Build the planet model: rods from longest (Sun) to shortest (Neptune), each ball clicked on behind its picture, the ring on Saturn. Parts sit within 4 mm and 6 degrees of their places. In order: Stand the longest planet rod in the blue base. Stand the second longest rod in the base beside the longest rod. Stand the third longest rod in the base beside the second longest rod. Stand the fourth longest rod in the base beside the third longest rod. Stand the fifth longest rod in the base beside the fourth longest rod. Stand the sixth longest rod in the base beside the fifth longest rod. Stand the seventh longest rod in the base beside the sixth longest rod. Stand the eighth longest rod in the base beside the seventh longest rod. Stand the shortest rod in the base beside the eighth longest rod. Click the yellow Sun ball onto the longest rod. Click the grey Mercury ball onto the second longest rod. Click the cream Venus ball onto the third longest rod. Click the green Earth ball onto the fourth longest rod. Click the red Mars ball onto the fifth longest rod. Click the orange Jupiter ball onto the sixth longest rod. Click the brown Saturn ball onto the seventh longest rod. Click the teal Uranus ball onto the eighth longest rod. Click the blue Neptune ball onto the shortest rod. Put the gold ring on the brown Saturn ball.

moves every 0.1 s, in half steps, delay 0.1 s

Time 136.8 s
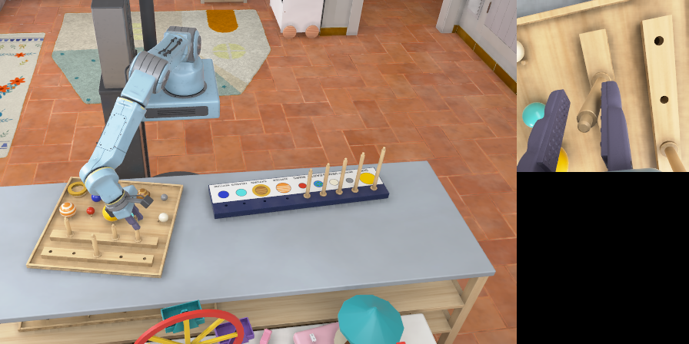C540 R431777508542591499496500400028e436686572

hold
R500502500
R500500500500500500472
R500500500
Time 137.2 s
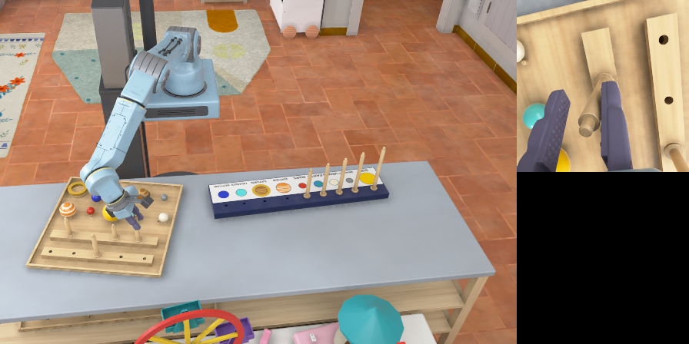C540 R431778509542591499496500400028e436686572

hold
hold
hold
hold
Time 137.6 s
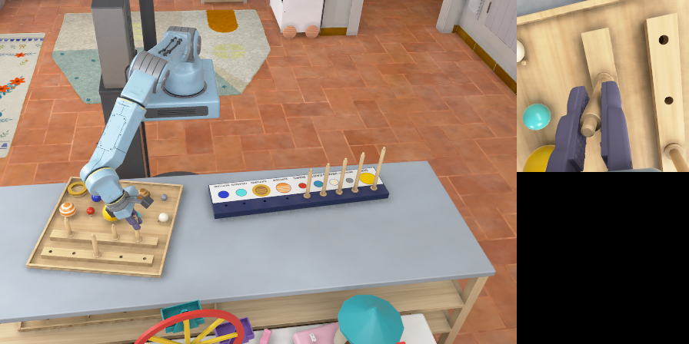C540 R431778509542591499496500400011e436686572

hold
hold
R500482500
R504460502
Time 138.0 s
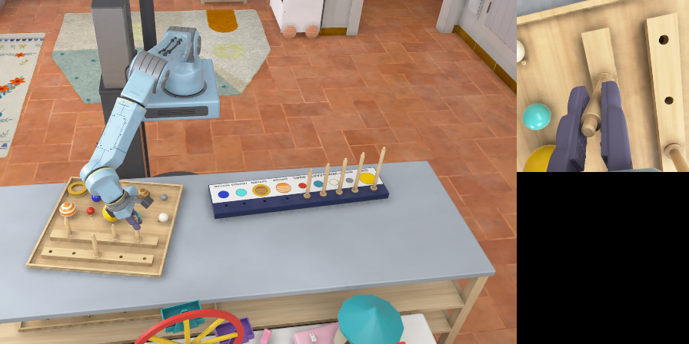C540 R431778509542591499496500400011e436686572

R523446511
R550446523
R579460535
R594480543
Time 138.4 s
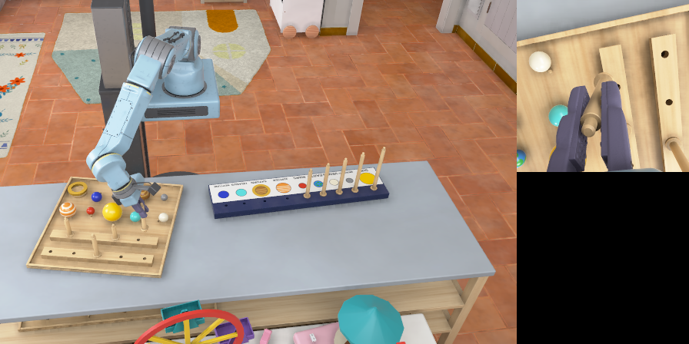C540 R441766513542591498496500400011e443673576

R605494546
R602498546
R601498545
R603496548
